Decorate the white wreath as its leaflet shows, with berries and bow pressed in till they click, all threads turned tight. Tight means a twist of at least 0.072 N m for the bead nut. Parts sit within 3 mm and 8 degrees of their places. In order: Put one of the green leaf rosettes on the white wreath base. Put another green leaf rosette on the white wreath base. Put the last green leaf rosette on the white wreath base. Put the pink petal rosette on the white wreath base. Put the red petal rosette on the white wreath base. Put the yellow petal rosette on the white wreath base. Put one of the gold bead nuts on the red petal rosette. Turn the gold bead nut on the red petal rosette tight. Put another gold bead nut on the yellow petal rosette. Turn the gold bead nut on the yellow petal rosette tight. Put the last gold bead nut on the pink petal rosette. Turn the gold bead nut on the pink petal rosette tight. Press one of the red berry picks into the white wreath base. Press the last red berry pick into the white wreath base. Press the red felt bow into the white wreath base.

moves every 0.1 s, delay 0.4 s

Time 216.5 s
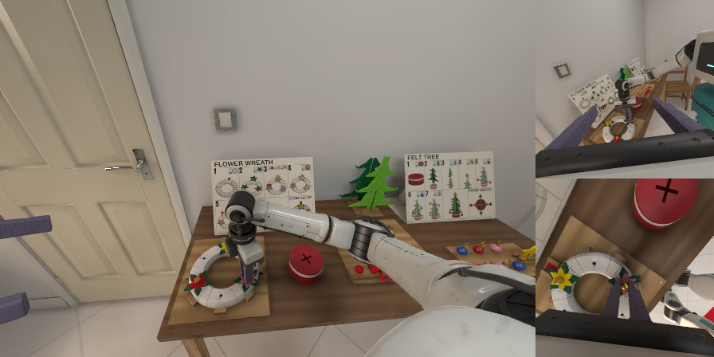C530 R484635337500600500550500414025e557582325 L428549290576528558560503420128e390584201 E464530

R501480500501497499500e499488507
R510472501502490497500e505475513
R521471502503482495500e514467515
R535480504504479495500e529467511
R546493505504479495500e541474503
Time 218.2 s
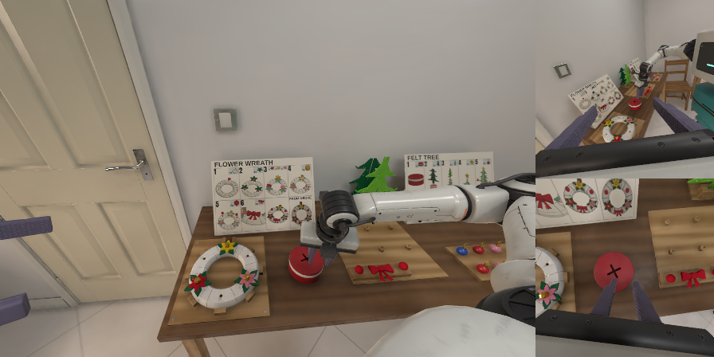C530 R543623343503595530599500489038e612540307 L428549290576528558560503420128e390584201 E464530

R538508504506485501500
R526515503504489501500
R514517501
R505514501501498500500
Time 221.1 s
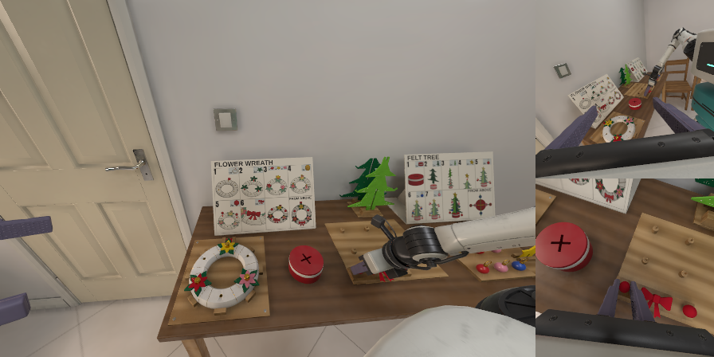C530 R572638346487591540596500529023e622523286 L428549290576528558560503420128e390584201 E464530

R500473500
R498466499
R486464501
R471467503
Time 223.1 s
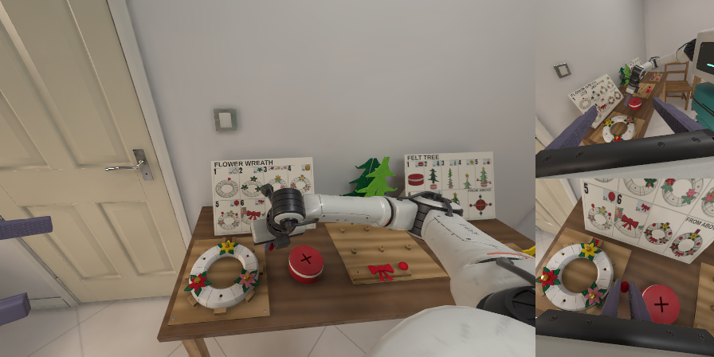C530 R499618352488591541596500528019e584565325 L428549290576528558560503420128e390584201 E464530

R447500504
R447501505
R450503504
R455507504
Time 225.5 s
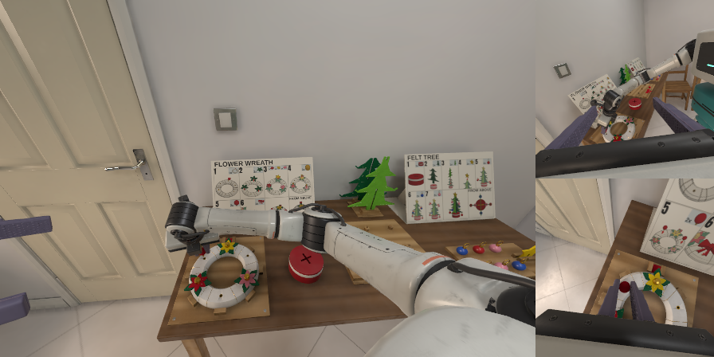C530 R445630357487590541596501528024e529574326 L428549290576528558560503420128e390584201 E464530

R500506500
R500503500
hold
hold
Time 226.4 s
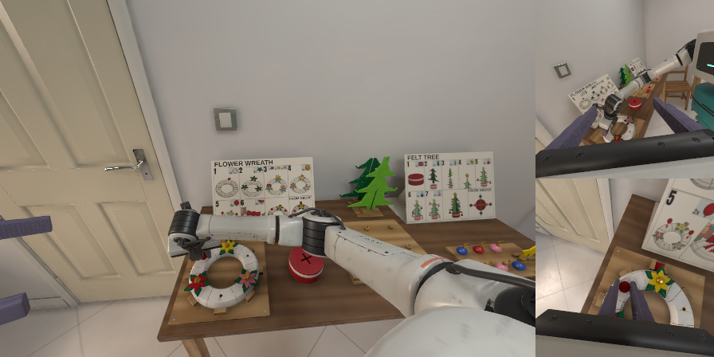C530 R445635357487590541596501528024e529576325 L428549290576528558560503420128e390584201 E464530

hold
R500509500498500499500
R500506500
R500503500
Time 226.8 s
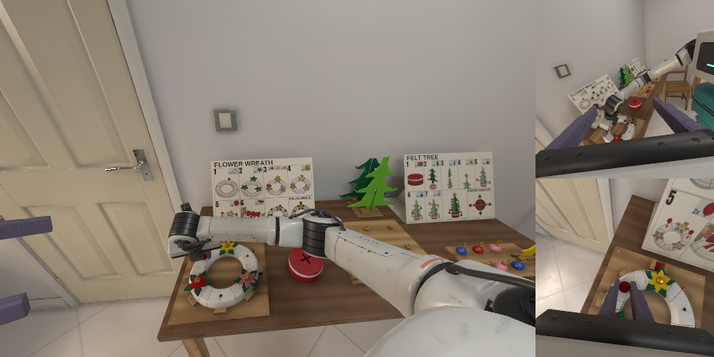C530 R445636357487590542596501528024e529576325 L428549291576528558560503420128e390584201 E464530

R500500500
hold
hold
R500499500500500500514
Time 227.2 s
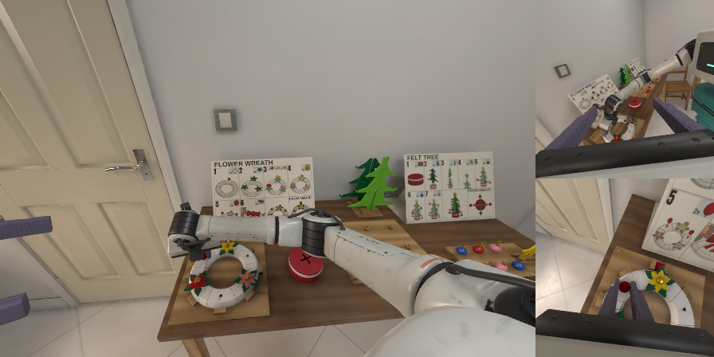C530 R445636357488590541596500528024e528576325 L428549290576528558560503420128e390584201 E464530

hold
hold
hold
hold
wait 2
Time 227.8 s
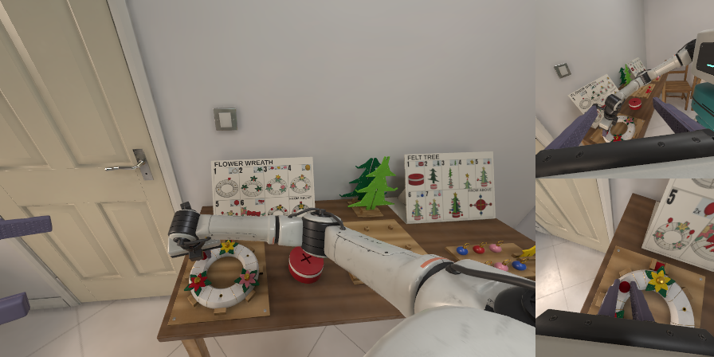C530 R445636357488591541596500528024e529576325 L428549290576528558560503420128e390584201 E464530

hold
R500490500
R502479500
R510469500500501500500
R520467499500502500500
R535478499501503500500
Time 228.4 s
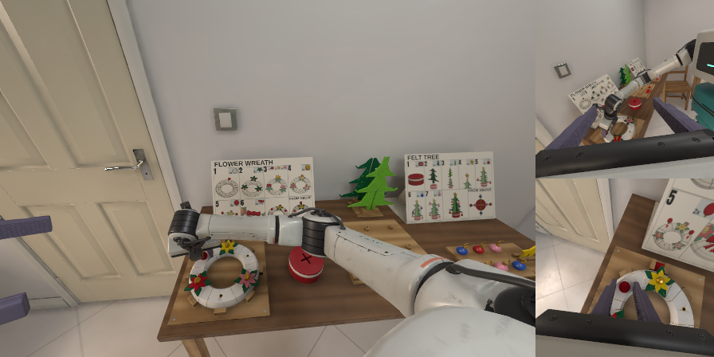C530 R445635357488591541596500528038e529576325 L428549290576528558560503420128e390584201 E464530

R548492498500503500500
R554499497500503500500
R555501497500503499500
R554502497500503499500
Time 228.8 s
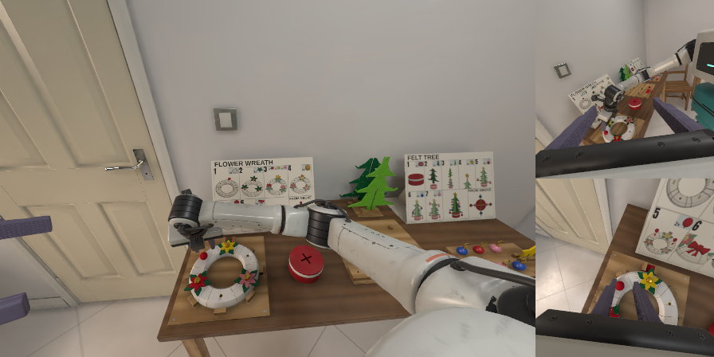C530 R450623357488590541596501527038e533572328 L428549290576528558560503420128e390584201 E464530

R554502498500503499500
R554502498500503499500
R554501497500503500500
R554501497500503500500
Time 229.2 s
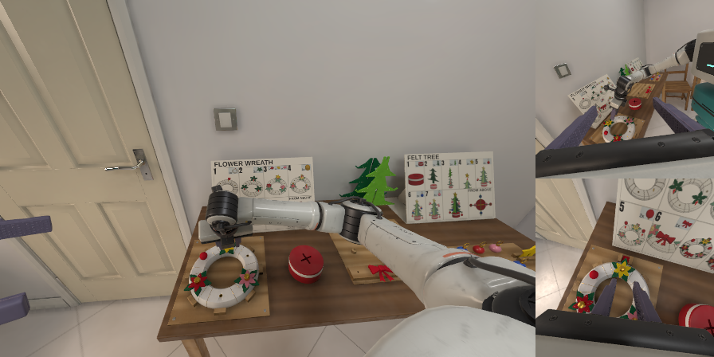C530 R475621355490590543598501522038e559572330 L428549290576528558560503420128e390584201 E464530

R554501498
R554501498500502499500
R554501497500503499500
R553501497500503500500
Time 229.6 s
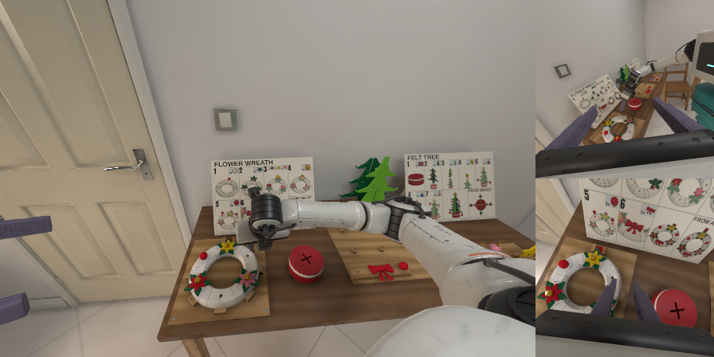C530 R496621354491589544598501519038e577569327 L428549290576528558560503420128e390584201 E464530

R553500498501503500500
R553500497
R553500497500502499500
R554500498500503499500
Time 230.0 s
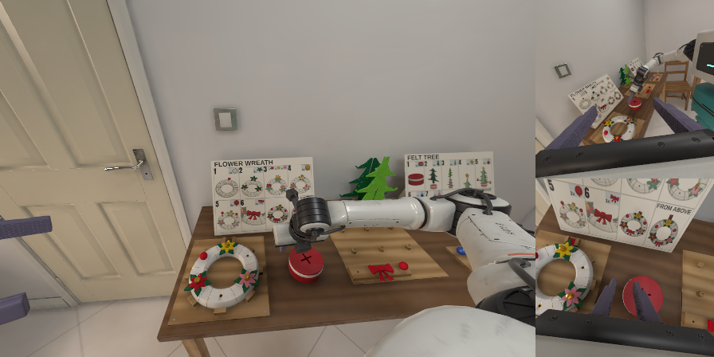C530 R520621353493589545599501515038e599557318 L428549290576528558560503420128e390584201 E464530

R554501498500503500500e515454462
R554501497500502500500
R553500498501502500500
R553500497500503500500
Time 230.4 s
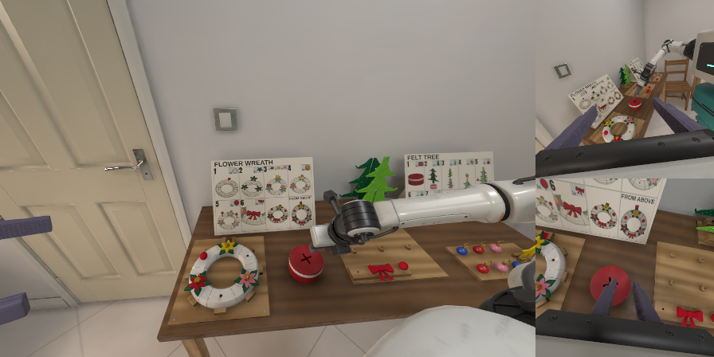C530 R543621352494589546599500512038e615535303 L428549290576528558560503420128e390584201 E464530

R553500498500503500500
R553500498501502500500
R553501498501502499500
R553501497500503499500
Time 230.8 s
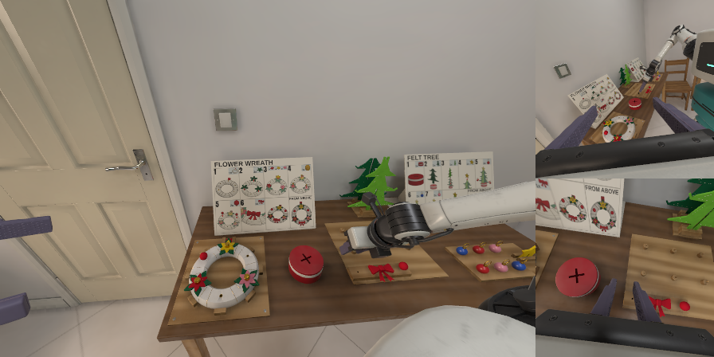C530 R567622351496588547600500508038e619516287 L428549290576528558560503420128e390584201 E464530

R551502497500503500500
R541510498
R529518499500501499500
R515519500500501499500
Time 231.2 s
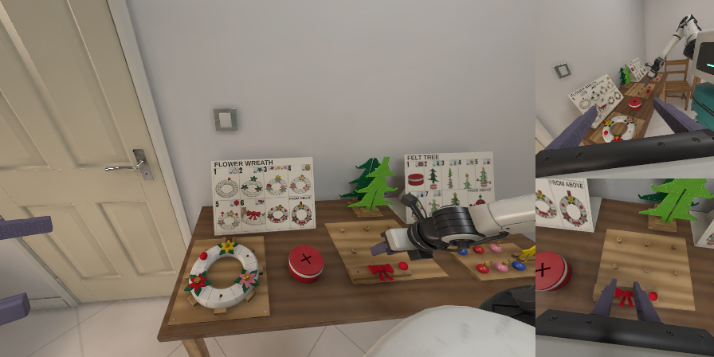C530 R593622350498588548600500504038e618504275 L428549290576528558560503420128e390584201 E464530

R504515500
R500509500
hold
hold
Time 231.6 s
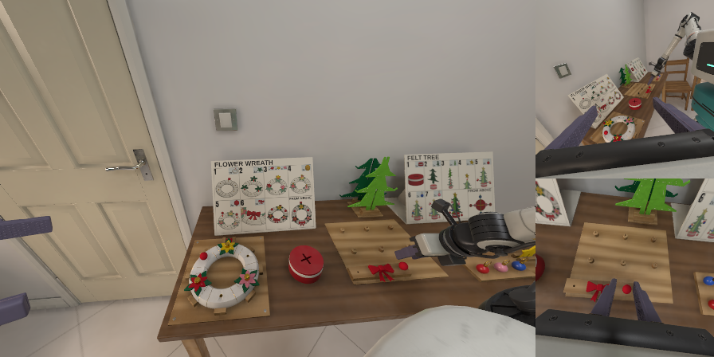C530 R610627349499588548600500501038e619507274 L428549290576528558560503420128e390584201 E464530

hold
hold
R501506500
R501512500
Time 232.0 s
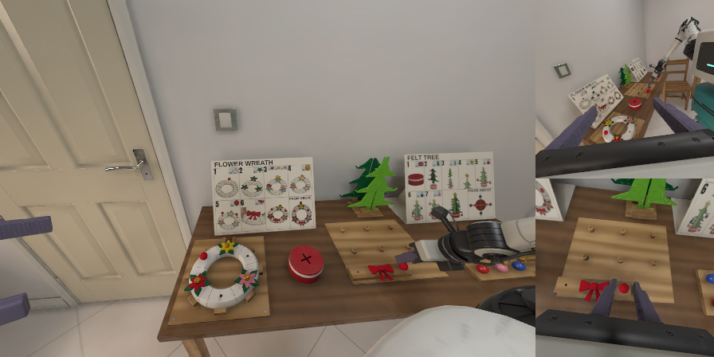C530 R610630349500587548600500501038e621510274 L428549290576528558560503420128e390584201 E464530

R500514500
R500513500e504512502
R500510500e502509503
R499507500
R500503500
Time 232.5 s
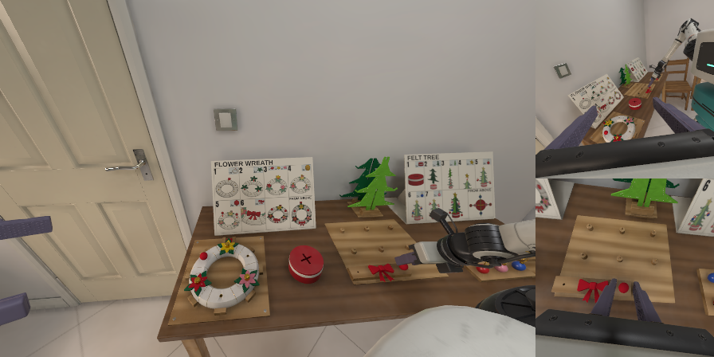C530 R610634349500588548600500501038e623514274 L428549290576528558560503420128e390584201 E464530

hold
hold
hold
R500500500500500500478
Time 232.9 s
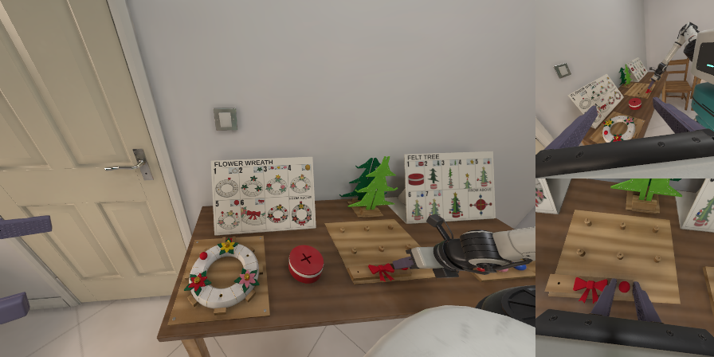C530 R610637349500587548600500501038e623517275 L428549290576528558560503420128e390584201 E464530

hold
hold
hold
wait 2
R500496500
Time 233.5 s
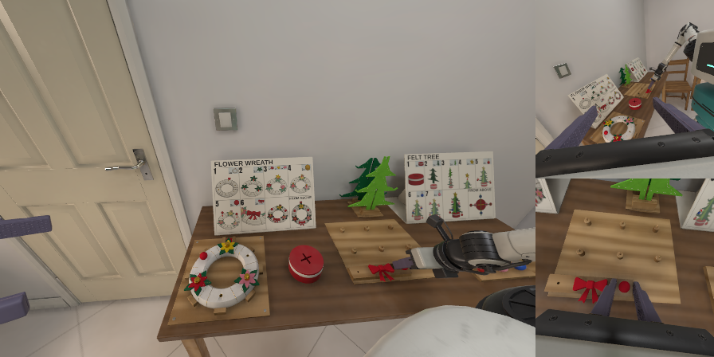C530 R610638349500588548600500501025e623517275 L428549290576528558560503420128e390584201 E464530

R500489500
R500478500
R500468500
R492464501
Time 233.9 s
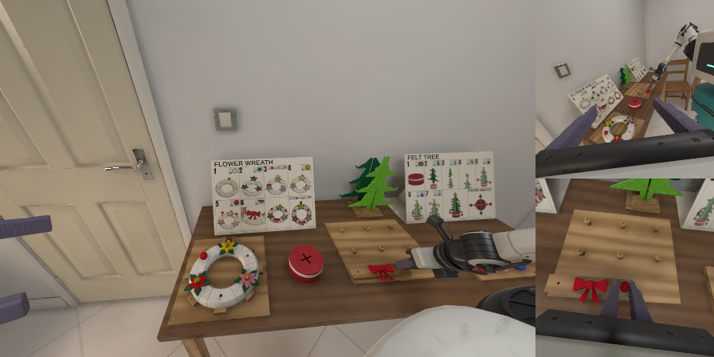C530 R610638349500587548600500501019e623517275 L428549290576528558560503420128e390584201 E464530

R477465502
R464474503e488479501
R453488504e499499504
R448498505e508516508
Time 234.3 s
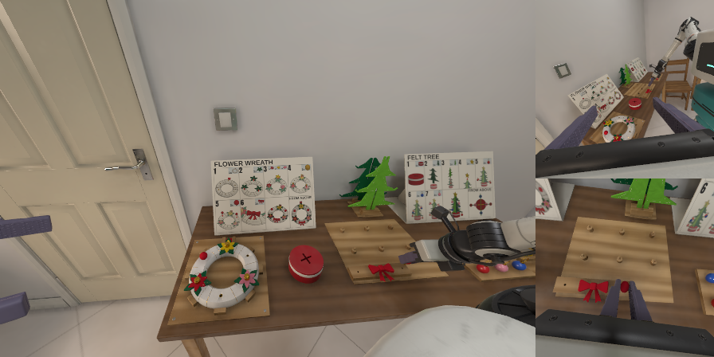C530 R610628349500588548600500501019e620507274 L428549290576528558560503420128e390584201 E464530

R447500505e510524514
R446500505e508526522
R446500505
R446501505
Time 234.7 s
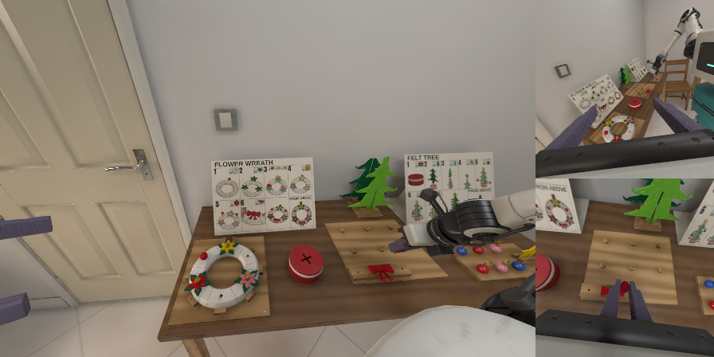C530 R596618350500588548600499501019e615499276 L428549291576528558560503420128e390584201 E464530

R447501504
R447500504
R447500505
R446501505
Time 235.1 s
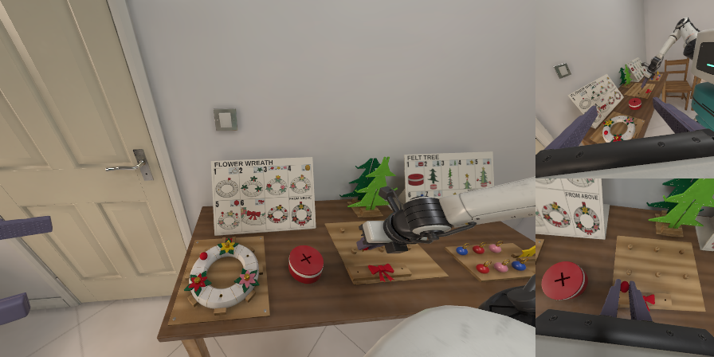C530 R572618352500588548600500501019e618511285 L428549290576528558560503420128e390584201 E464530

R446501505
R447500505501501501500
R447500504
R446501504
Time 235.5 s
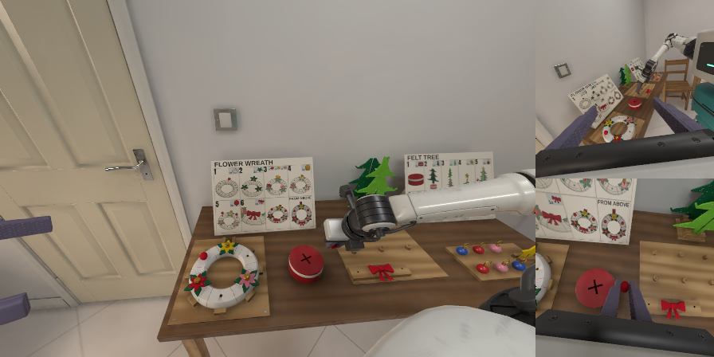C530 R548618354500588548600500501019e615532302 L428549290576528558560503420128e390584201 E464530

R446501504
R446500504e442529519
R446500504e442519516
R447502504e447503516
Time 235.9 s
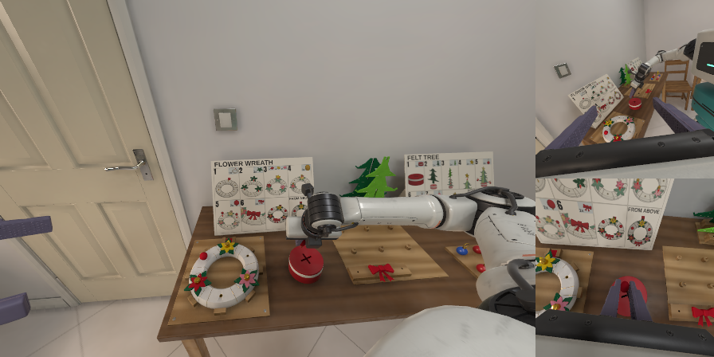C530 R524618356499588548600501500019e599559318 L428549290576528558560503420128e390584201 E464530

R450505503e452492515
R461511503e464496508
R477522502
R490526501
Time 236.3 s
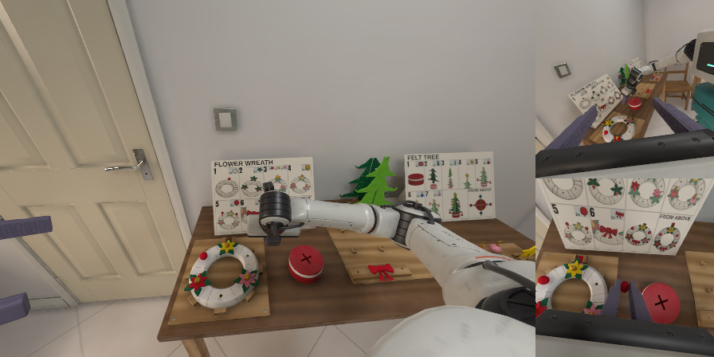C530 R500618358500587548600500500019e574572327 L428549290576528558560503420128e390584201 E464530

R498521500
R500513500
R501506500
hold
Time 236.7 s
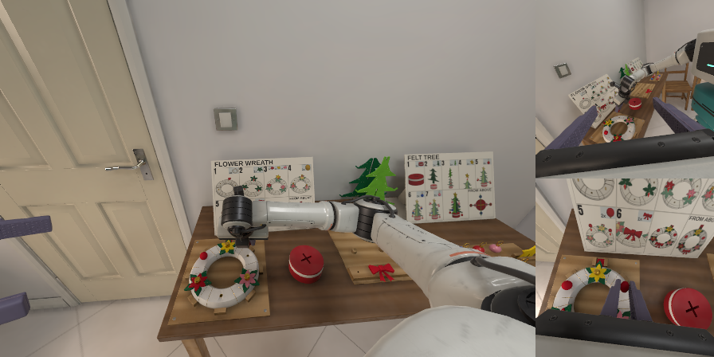C530 R483625360500587549600500500019e557573330 L428549290576528558560503420128e390584201 E464530

R500501500
R500501500500500499500
hold
R500499500500500500504
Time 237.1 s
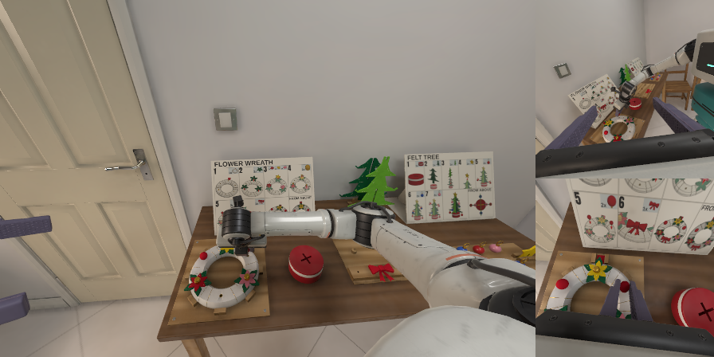C530 R483630360499587549600501500021e558574329 L428549290576528558560503420128e390584201 E464530

hold
hold
hold
hold
